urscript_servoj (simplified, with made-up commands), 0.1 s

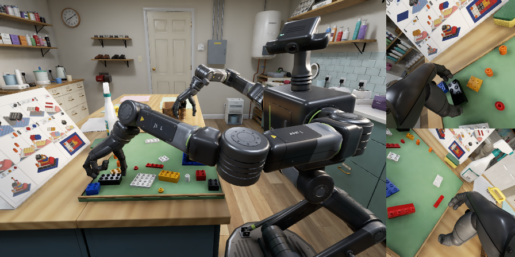R joints 140 73 -113 125 -96 73 -132, 445 -286 115, -4 -1 -100, 99 10 -4, 70, tips 15 4 124, 24 89 125, 6 90 125, -10 40 66, -21 39 60. L joints 98 19 -79 60 61 -70 41, 716 108 48, 0 0 -100, -100 4 0, 70, tips 15 -4 125, 24 -89 126, 6 -89 125, -10 -40 66, -22 -39 60. Torso joints 189. Base. Camera 513 646 392, -11 -93 -35, -99 11 1
right: servoj([2.4503, 1.2659, -1.9722, 2.1794, -1.6724, 1.2734, -2.3119])
right: rq_move(68)
right: set_thumb([0.015, 0.004, 0.124])
right: set_index([0.024, 0.089, 0.125])
right: set_middle([0.006, 0.090, 0.125])
right: set_ring([-0.010, 0.040, 0.066])
right: set_little([-0.021, 0.039, 0.060])
left: servoj([1.7139, 0.3251, -1.3834, 1.0478, 1.0590, -1.2205, 0.7208])
left: rq_move(69)
left: set_thumb([0.015, -0.004, 0.125])
left: set_index([0.024, -0.089, 0.126])
left: set_middle([0.006, -0.089, 0.125])
left: set_ring([-0.010, -0.040, 0.066])
left: set_little([-0.022, -0.039, 0.060])
set_torso([0.189])
set_base([0.000, 0.000, 0.0000])

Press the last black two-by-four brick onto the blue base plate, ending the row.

right: rq_move(69)
right: set_ring([-0.010, 0.040, 0.065])
left: servoj([1.6915, 0.3286, -1.3872, 1.0546, 1.0429, -1.2023, 0.7311])
left: rq_move(68)
left: set_middle([0.007, -0.090, 0.125])
left: set_little([-0.021, -0.039, 0.060])
set_base([0.000, 0.000, 0.0001])
